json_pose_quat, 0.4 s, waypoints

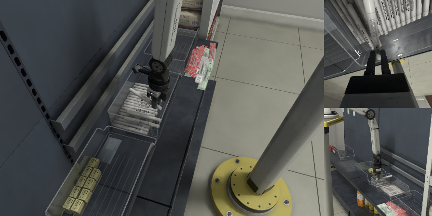R 327 -306 107, 5 -8 -100, -88 -48 -1, 12. Camera 574 198 719, -31 -58 -75, -89 46 1
{"arm": {"position": [0.327, -0.306, 0.107], "rotation": [0.020, 0.860, -0.508, 0.043], "gripper": 0.012}}

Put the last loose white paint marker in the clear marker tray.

{"arm": {"position": [0.312, -0.327, 0.060], "rotation": [0.022, 0.917, -0.397, 0.031], "gripper": 0.000}}
